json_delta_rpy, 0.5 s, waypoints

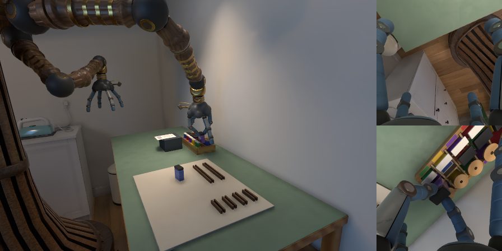R 707 -458 117, 17 12 -98, 91 -39 11, 18, tips 0 -18 179, 129 0 171, 0 20 179, -125 0 173. L 447 139 252, 0 0 -100, 0 -100 0, 195, tips 0 110 179, 110 0 179, 0 -110 179, -110 0 179. Base. Camera -55 -1157 409, 67 70 -24, 71 -70 -5

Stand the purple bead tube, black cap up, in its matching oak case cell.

{"right": {"position": {"x": -3.5, "y": -0.5, "z": -19.3}, "rotation": {"roll": -0.1, "pitch": -0.1, "yaw": 0.0}, "grip": 0.02, "thumb": {"thumb_x": 0.0, "thumb_y": 6.1, "thumb_z": -3.0}, "index": {"index_x": 4.7, "index_y": 0.0, "index_z": -3.5}, "middle": {"middle_x": 0.1, "middle_y": -7.3, "middle_z": -3.8}, "ring": {"ring_x": 0.1, "ring_y": 0.0, "ring_z": 0.1}}, "left": {"position": {"x": 0.2, "y": 0.2, "z": -0.2}}}
